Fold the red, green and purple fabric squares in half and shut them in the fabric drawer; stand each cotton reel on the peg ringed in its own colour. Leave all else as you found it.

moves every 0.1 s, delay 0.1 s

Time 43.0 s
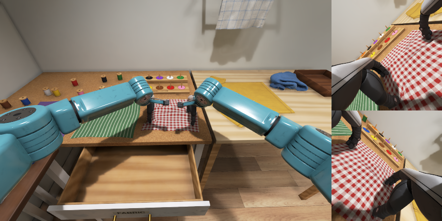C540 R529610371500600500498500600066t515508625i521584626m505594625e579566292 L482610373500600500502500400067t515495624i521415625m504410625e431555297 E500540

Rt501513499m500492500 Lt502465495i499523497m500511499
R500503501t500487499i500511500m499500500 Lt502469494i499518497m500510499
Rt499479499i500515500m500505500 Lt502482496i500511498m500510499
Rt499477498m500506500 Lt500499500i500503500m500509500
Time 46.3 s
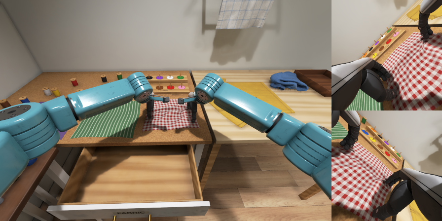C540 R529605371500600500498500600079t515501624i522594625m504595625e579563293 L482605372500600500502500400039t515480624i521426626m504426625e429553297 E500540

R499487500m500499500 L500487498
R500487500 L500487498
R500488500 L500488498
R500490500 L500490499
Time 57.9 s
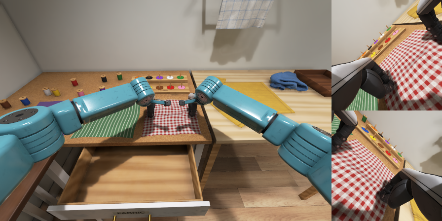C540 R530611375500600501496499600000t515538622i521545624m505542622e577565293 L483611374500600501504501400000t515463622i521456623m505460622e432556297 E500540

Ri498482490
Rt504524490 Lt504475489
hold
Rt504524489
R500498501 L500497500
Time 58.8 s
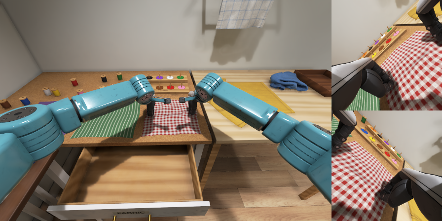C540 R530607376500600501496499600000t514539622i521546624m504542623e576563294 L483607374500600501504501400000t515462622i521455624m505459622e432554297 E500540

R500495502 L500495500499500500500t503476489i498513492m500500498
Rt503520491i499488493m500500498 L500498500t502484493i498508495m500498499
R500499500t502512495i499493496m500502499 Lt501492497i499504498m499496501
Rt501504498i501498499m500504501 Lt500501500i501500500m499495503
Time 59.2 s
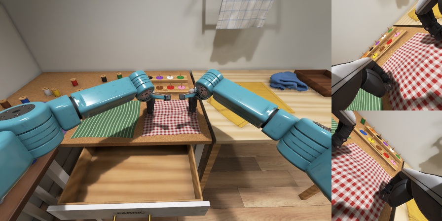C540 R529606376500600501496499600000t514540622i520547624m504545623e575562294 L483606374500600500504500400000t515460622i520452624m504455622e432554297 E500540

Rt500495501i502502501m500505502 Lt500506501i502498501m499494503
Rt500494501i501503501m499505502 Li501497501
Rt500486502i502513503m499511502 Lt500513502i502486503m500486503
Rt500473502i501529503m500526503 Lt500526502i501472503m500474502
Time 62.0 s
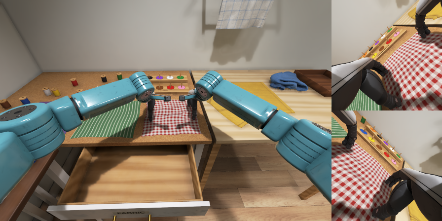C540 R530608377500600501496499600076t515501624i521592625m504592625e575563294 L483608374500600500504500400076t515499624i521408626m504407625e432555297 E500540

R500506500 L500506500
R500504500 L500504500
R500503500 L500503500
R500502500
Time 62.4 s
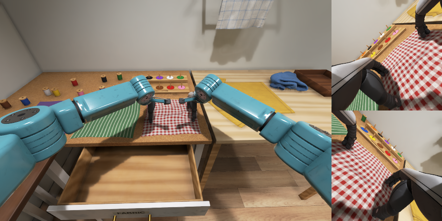C540 R530610377500600501496499600076t515501624i521592625m504592625e575564293 L483610374500600500504500400076t515499624i521408626m504408625e433556297 E500540

hold
hold
Rt500506500i500495500m500495500 Lt500495500i500504500m500505500
hold
Ri500495500 Lt500495500
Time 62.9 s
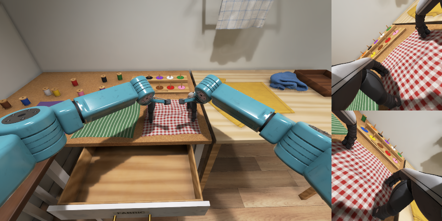C540 R530610377500600501496499600071t515503624i521589625m504590625e575564294 L483610374500600500504500400071t516496624i521411626m504409625e433556297 E500540

Rt500513500i500493500m500496500 Lt500499500i500499500m500501500
Rt501523499i500487500m500492500 Lt500488500i500506500m500505500
Rt501525498i500486499m500491499 Lt501478499i500514500m500508500
Rt501517498i500491499m500492499 Lt501475497i500516499m500510499
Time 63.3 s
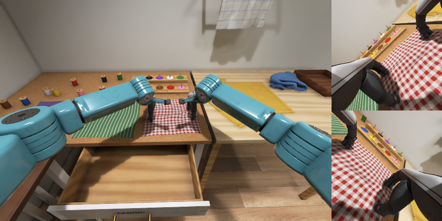C540 R530610377500600500496500600045t515519624i521576625m504583625e575564294 L483610374500600500504500400058t516487625i521416626m504412625e433556297 E500540

Rt500508499i500494499m500493500 Lt501482497m500509499
Rt500501500i500497500m500494501 L500502500t500493499i500510499m500509500
Rt500498501i500498500 Lt499519502i500493500m500498501
Rt500497501 Lt499523502i500487500m500492501
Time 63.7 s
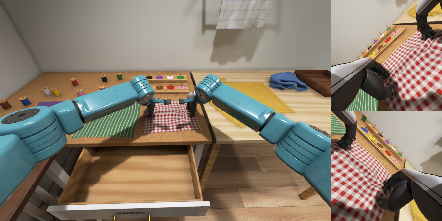C540 R530610377500600501496499600033t516526623i521571625m504577625e575564294 L483610374500600500504500400035t516473623i521425625m504422625e433556297 E500540

Rm500497500 Li500484500
Ri500501501 Lt499511500i500488499m500493500
R500500500 L500500500t499506500m500494501
Rm500498500 Li500502500
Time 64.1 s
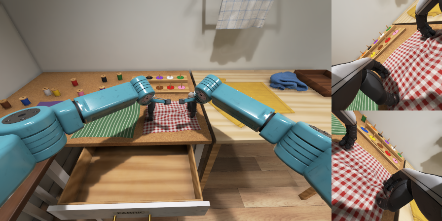C540 R530610377500600501496499600033t516525624i521572625m504574625e575564294 L483610374500600500504500400066t515493624i521408625m504415625e433556297 E500540

Ri500499500 Lt500501500i500505501m500495501
L500501501t500499500
Rm500499500
hold
hold
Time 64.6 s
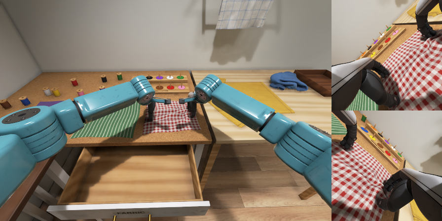C540 R530610377500600501496499600033t516524624i521571625m504573625e575564294 L483610374500600500504500400065t515493624i521413626m504413625e433556297 E500540

R500502501 L499502501m499497500
L499503501
R500502501
Lm500498501
Ri500501500
hold
Rt500502500i500499500m500499500 Lt500497500i500502500m500501501
Rt500511498i500493499m500496499 Lt500495500i500504500m500505500
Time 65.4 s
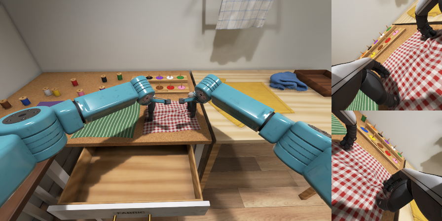C540 R530610377500600501496499600033t516523624i521571625m504572625e574564294 L483610375500600500504500400064t515493624i521414626m504414625e433556297 E500540

Rt501522494i499486496m500493498 Lt500495500i500504500
Rt503530490i499482494m500490497 Lt500495500i500504500m500505500
Rt502523491i499485495m500490497 Lt500495500i500505500m500505500
Rt501513495m500492498
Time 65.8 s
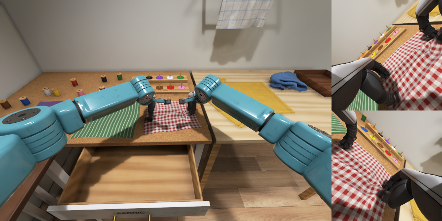C540 R530611377500600501496499600002t517544619i520558622m504563623e574564294 L483610375500600501504501400055t515488624i521419626m504416625e433556297 E500540

Ri500490497 Lt500496500i500505500m500505500
Rt502513495i500488496m501495499 Lt500496500i500505500m500505500
Rt502514494i500487496m501494499 Lt500496500i500506500
Rt502515494i500486495 Lt500496500i500506500m500505500
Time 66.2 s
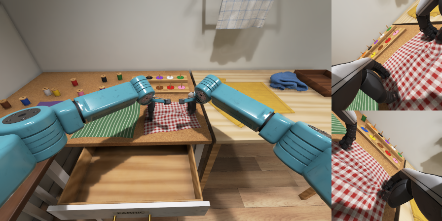C540 R530611377500600501496499600000t517544620i520559623m505560623e574564294 L483610375500600501504501400048t515484624i521424626m504418625e433556297 E500540

Rt502516493i500485494m500493498 Lt500496500i500506500m500505500
Ri499484494m500493498 Lt500496500i500506500m500505500
Rt501517492i499484494 Lt500496500i500504500m500505500
Rm500493498 Lt500496500i500502499m500505500
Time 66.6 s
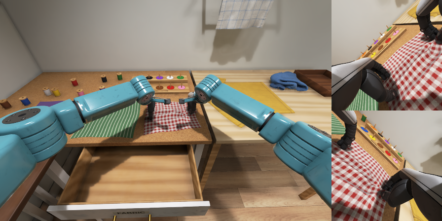C540 R530611377500600501496499600000t517544620i520558624m505559623e574564294 L483610375500600501504501400040t515480624i521426626m504424625e433556297 E500540

Rt502518492i500483494m500493498 Lt500496500m500505500
Ri499483493m500492497 Lt500496500m500505500
Rt502519491 Lt500496500m500505500
Rt502520491i499482493m500492497 Lt500495500m500505500
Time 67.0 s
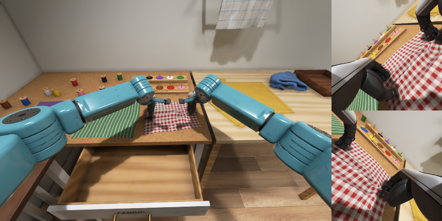C540 R530611377500600501496499600000t516543621i519558624m504558624e574564294 L483610375500600500504500400034t515477625i521427625m504428626e433556297 E500540

Lt500495500m500503500
Lt500495500m500501500
Rt503521490i501481492m501492497 Lt500495500
Rm501491497 Lt500495499
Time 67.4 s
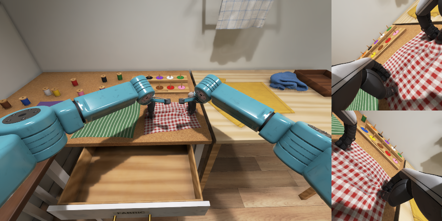C540 R529610377500600501496499600000t516543621i518558625m504558624e574564294 L483610375500600500504500400029t515472625i521427625m504428626e433556297 E500540

Rt503522490
Lt500495499
Rm500492496 Lt500498500
Ri502480491
Rt503523489m500491496 Lt500499500
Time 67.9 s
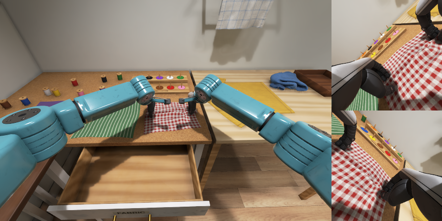C540 R529610377500600501496499600000t516543622i518558625m504557625e574564294 L483610375500600501504501400024t515467624i521427625m504428626e433556297 E500540

Lt500498500
hold
Ri499479491
Lt500498500
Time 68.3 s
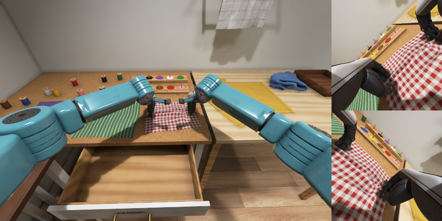C540 R529610377500600501496499600000t518543622i522558625m504557625e574564294 L483610375500600501504501400023t515465624i521427625m504428626e433556297 E500540

hold
Rm501490495 Lt500498500
Ri492481492m501489495 Lt500498500
Rt499525488
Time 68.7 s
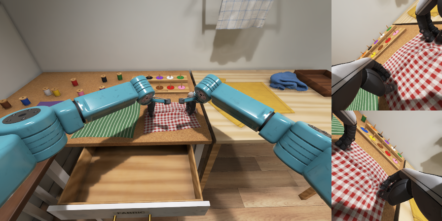C540 R529610377500600501496499600000t519543622i525557626m504557625e574564294 L483610375500600501504501400021t516463624i521427625m504428626e433556297 E500540

Ri494480491 Lt500498500
Ri501479490 Lt500498500
Lt500498500
Lt500497500
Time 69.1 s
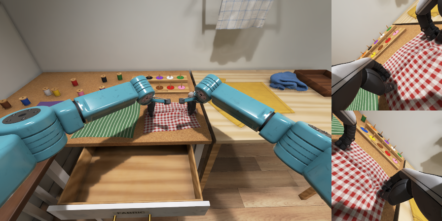C540 R530610377500600501496499600000t519543622i522557626m504556625e574564294 L483610375500600501504501400019t516462624i521427625m504428626e433556297 E500540

hold
Lt499497500
Lt500496500
hold
Lt500493499
hold
Lt500494498i500502500m500503499
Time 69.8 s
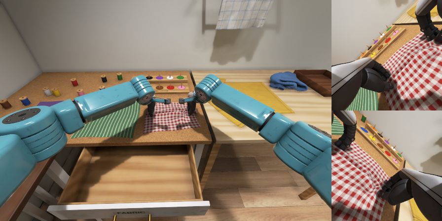C540 R530610377500600501496499600000t519543622i522558626m504556625e574564294 L483610374500600500504500400016t515458625i521427625m504428626e433556297 E500540

Lt502484493i500510498m500507498
Lt503475487i499517496m500510497
Lt503474486i499518495m500510497
hold
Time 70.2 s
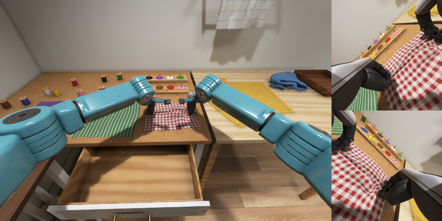C540 R529610377500600501496499600000t519543622i522558626m504556625e574564294 L483610374500600500504500400000t516448621i520434624m504435624e433556297 E500540

Lm500506498
Li500515496
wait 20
R500501500 L500500500
R500498500 L500497500
R500494501 L500493500t503479488m500506498
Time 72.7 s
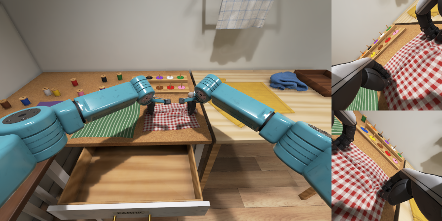C540 R529610377500600501496499600000t519543622i522558626m504556625e574564294 L483610374500600500504500400000t516448621i521434624m504435624e433556297 E500540

R500490500 L500490500
R500489500 L500489500
R500489500 L500489500
R500488500 L500488500
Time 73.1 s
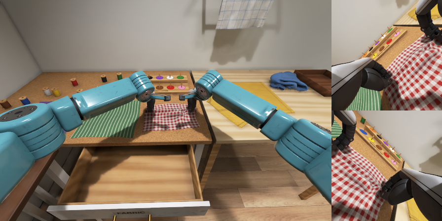C540 R529606377500600501496499600000t519543622i522558626m504556625e575562294 L483606374500600500504500400000t516448621i521434624m504436624e432554297 E500540

R500487500 L500487500
R500484500 L500484500
R500481500 L500481500
R500479500 L500479500
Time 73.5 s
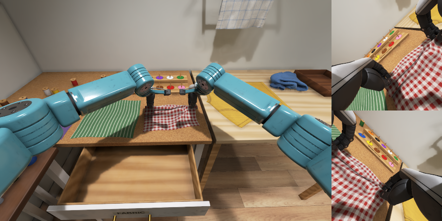C540 R529599377500600501496499600000t519543622i522558626m504556625e575559295 L483599374500600500504500400000t516448621i521434625m504436624e432551297 E500540

R500478500 L500478500
R500479500 L500478500
R500479501 L500479500
R500479500499500500500 L500479500e500486501
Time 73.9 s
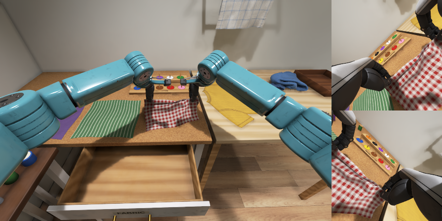C540 R529590377500600501496499600000t519543622i522558626m504556625e575555296 L483589374500600500504500400000t516448621i521434625m504436624e432546298 E500540

R500478500 L500480500
R500479500 L500479500
R500480500 L500480500
R500484500 L500483500
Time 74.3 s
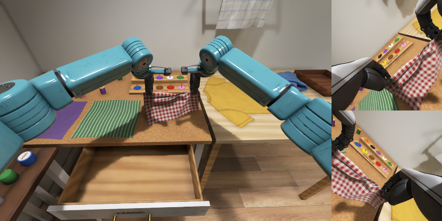C540 R530581377500600500496500600000t519543622i522558626m504556625e574550297 L483580374500600500504500400000t516448621i521434625m504436624e432541298 E500540

R500488500 L500488500
R500494500 L500493500
R500498500
hold
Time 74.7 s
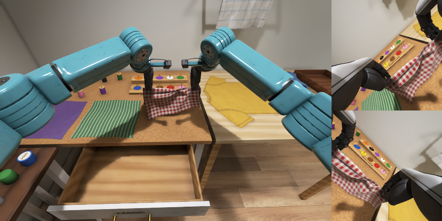C540 R530577377500600500496500600000t519543622i522558626m504556625e574549297 L483577374500600500504500400000t516448621i521434625m504436624e432540298 E500540

hold
hold
hold
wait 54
R499495499 L499496499
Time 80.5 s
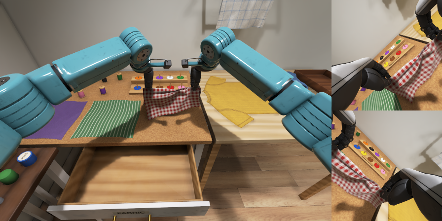C540 R530577377500600500496500600000t519543622i522558626m504556625e574549297 L483577374500600500504500400000t516448621i521434625m504436624e432540298 E500540

R498490497e501492501 L498491498
R495485494 L496485495
R494483491 L494483491
R491487485 L491487484
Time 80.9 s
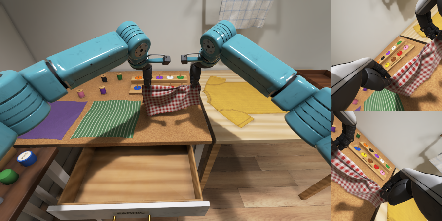C540 R528572375500600500496500600000t519543622i522558626m504556625e574546297 L481572372500600500504500400000t516448621i521434625m504436624e429537298 E500540

R490493478 L489493478
R489498474 L488498474t503479489
R489499473 L489499473e473499493
R488500473 L489500473
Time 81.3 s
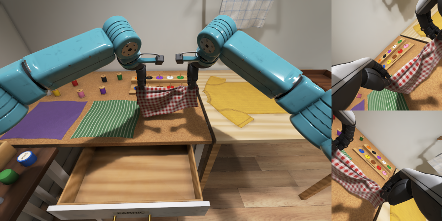C540 R523570364500600501496499600000t519543622i522558626m504556625e578547296 L476570361500600500504500400000t516447621i521433625m504436624e418537295 E500540

R488500474 L488500474t503479489i499516495m501507498
R489500474 L488502474
R489501474e503501499 L489500474t503479489
R489501474 L489500473t503478488i500517494
